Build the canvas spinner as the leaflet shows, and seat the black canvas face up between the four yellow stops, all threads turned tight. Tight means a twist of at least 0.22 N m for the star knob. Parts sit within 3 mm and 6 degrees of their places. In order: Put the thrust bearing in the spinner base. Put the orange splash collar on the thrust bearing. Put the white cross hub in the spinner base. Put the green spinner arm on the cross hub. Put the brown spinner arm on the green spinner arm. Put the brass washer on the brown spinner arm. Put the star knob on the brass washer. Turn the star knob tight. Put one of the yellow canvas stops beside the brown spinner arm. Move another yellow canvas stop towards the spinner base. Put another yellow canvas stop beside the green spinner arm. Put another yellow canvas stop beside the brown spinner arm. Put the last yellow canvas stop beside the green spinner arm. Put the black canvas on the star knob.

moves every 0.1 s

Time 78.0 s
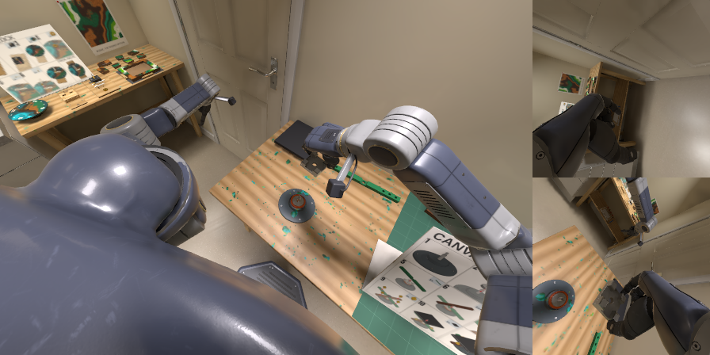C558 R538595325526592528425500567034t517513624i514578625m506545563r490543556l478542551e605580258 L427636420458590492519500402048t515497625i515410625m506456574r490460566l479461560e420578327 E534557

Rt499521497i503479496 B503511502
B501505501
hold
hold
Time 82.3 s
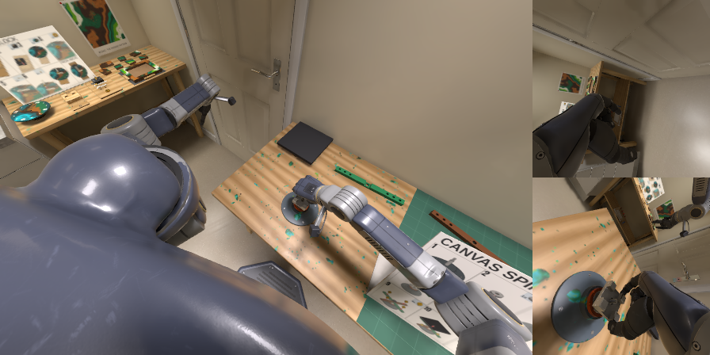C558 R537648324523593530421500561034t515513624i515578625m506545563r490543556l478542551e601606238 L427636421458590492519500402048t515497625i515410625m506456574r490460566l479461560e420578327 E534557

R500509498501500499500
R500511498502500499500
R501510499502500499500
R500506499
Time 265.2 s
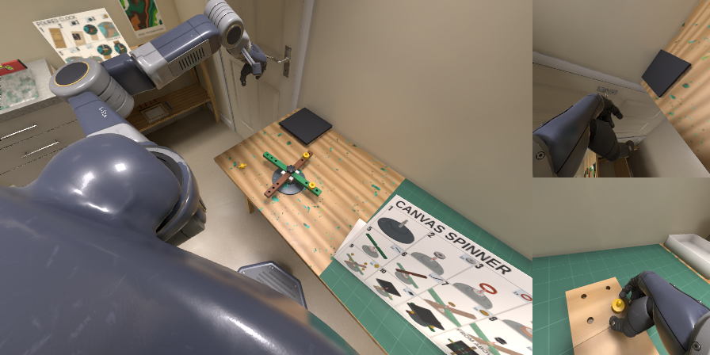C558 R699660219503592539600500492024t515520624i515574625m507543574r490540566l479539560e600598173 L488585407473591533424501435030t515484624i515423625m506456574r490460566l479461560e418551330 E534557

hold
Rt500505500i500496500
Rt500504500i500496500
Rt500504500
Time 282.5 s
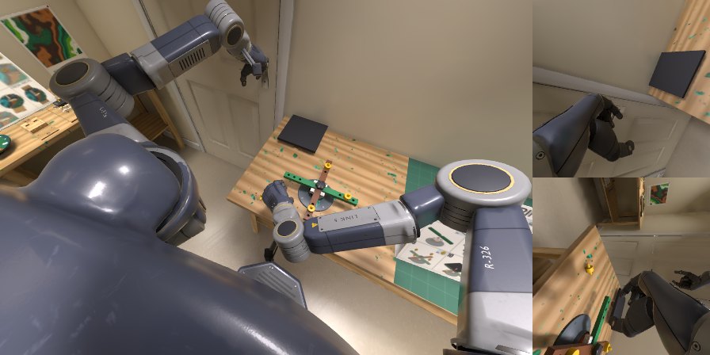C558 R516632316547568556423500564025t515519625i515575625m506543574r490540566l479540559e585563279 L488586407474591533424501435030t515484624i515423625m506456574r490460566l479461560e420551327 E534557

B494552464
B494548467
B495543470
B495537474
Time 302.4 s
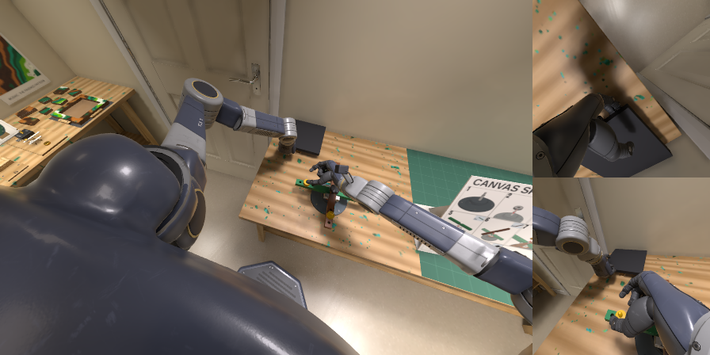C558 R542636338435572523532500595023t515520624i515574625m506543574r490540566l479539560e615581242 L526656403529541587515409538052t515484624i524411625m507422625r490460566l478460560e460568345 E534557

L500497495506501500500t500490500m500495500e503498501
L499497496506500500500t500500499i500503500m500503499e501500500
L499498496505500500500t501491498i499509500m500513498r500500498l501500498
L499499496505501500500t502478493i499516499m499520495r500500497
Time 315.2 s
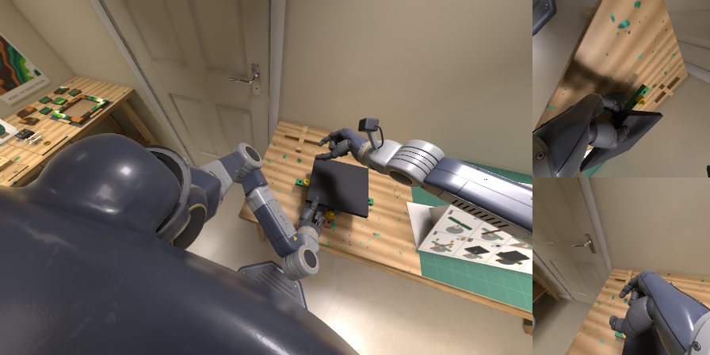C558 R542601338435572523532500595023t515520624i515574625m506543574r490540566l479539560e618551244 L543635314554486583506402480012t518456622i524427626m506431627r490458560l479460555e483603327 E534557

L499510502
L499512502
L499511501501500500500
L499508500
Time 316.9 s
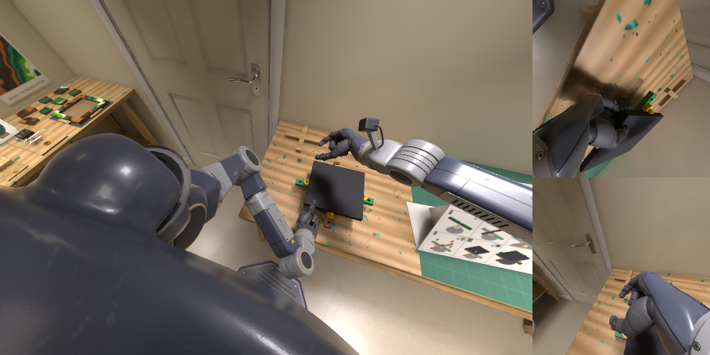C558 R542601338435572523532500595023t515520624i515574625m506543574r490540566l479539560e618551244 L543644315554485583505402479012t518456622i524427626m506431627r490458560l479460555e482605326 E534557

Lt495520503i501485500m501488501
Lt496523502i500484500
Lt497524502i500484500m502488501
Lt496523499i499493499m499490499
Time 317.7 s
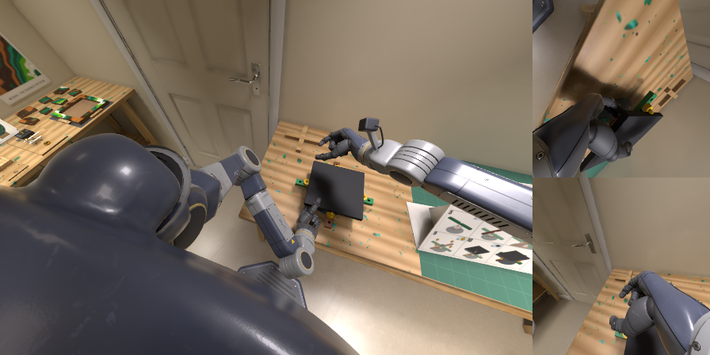C558 R542601338435572523532500595023t515520624i515574625m506543574r490540566l479539560e618551244 L543644315554484583505402478057t512483624i522411626m504412626r490458560l479460555e482605326 E534557

Lt500497500
hold
hold
R505499491 L495500492
R511498481 L491499483
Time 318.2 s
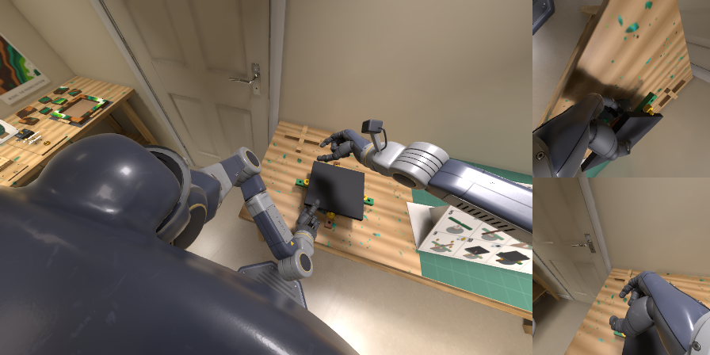C558 R544601336435572523532500595023t515520624i515574625m506543574r490540566l479539560e619550242 L542644312554485583505402479055t512481624i521412626m504411625r490458560l479460555e482605325 E534557

R516497472e512492469 L489498478
R519496466e510488465 L488496478498501501500
R521496465e509485460 L484489484493504503500
R520497466e506482459 L481482492488506506500
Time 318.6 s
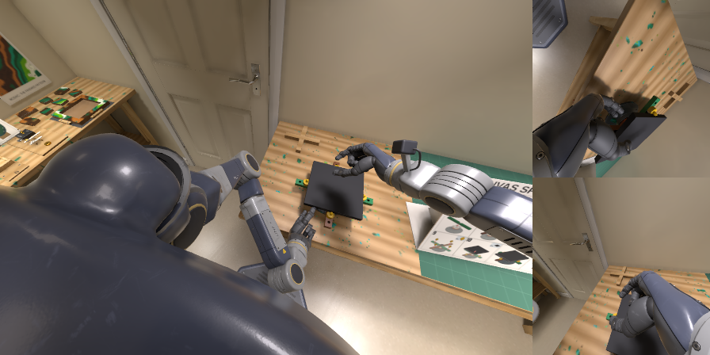C558 R553599322435572523533499595023t515520624i515574625m506543574r490540566l479539560e623547227 L536641305558493581508401486055t512481624i521412626m504411625r490458560l479460555e482607324 E534557

R519497467e502483460 L480478498486506507500
R520497467e502495455 L480476499485506507500
R520497466e501511451 L481476498485506506500
R520497465e498518449 L482477498486506506500
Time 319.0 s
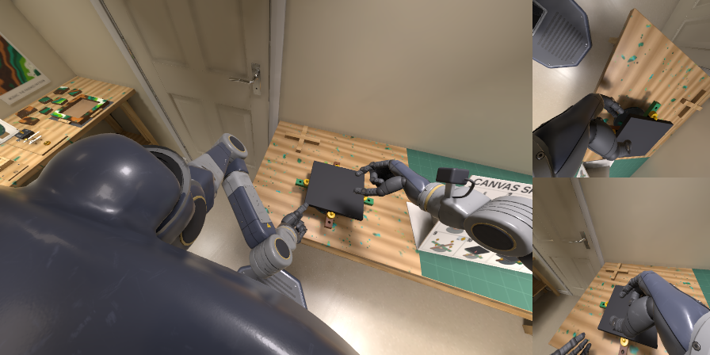C558 R562598307435572523533499594023t515520624i515574625m506543574r490540566l479539560e624544206 L528632304565518574518402508055t512481624i521412626m504411625r490458560l479460555e472599333 E534557

R520497465e494519448 L483479498487506506500
R520497466e490521448 L485482499489505505500
R519497466e485523450 L491490499494503503500
R519497468
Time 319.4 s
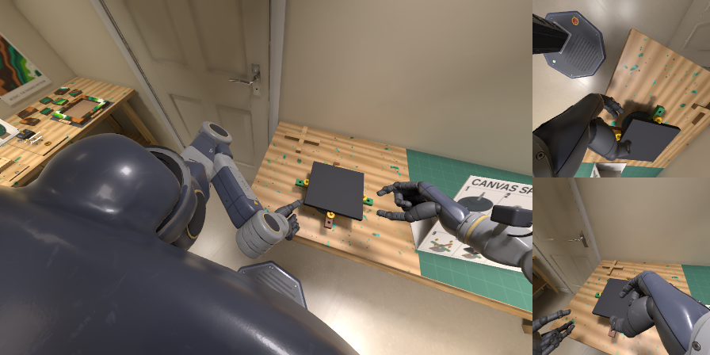C558 R572598292435572523533499594023t515520624i515574625m506543574r490540566l479539560e620554182 L523627303568531566525405519055t512481624i521412626m504411625r490458560l479460555e462593337 E534557

R516497473
R512497479
R506499489
R501500497
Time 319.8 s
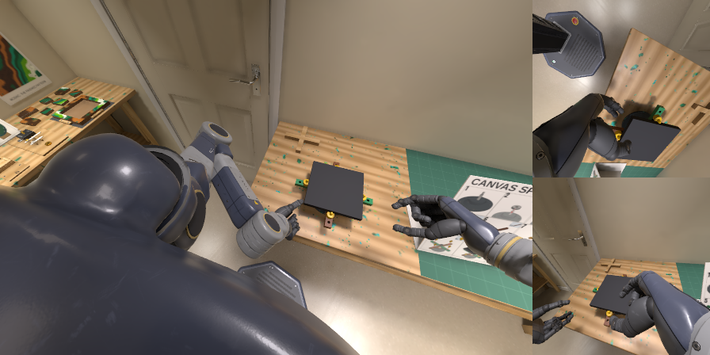C558 R576597285435572523532499595023t515520624i515574625m506543574r490540566l479539560e613561171 L523627304568531566525405519055t512481624i521412626m504411625r490458560l479460555e462593338 E534557

hold
hold
hold
hold
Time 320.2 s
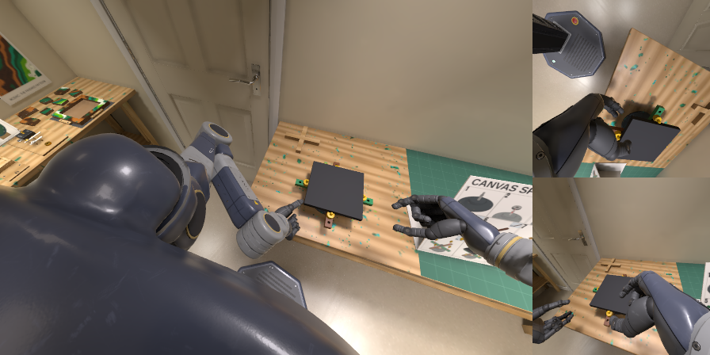C558 R576597285435572523532500595023t515520624i515574625m506543574r490540566l479539560e613561170 L523627304568531566525405519055t512481624i521412626m504411625r490458560l479460555e462593337 E534557

hold
hold
hold
hold
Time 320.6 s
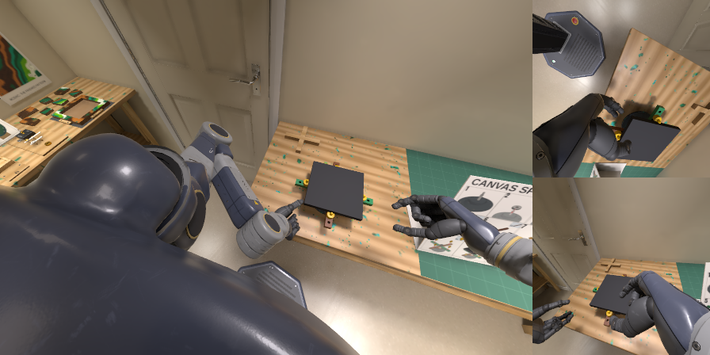C558 R576597285435572523532500595023t515520624i515574625m506543574r490540566l479539560e613561170 L523627303568531566525405519055t512481624i521412626m504411625r490458560l479460555e462593337 E534557

hold
hold
hold
hold
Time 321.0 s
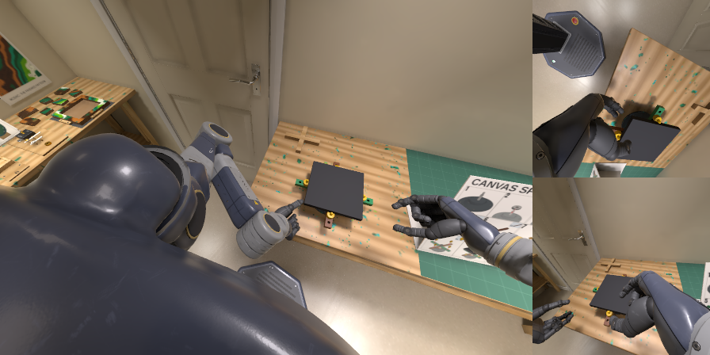C558 R576597285435572523532500595023t515520624i515574625m506543574r490540566l479539560e613561170 L523627303568531566525405519055t512481624i521412626m504411625r490458560l479460555e462593337 E534557

done
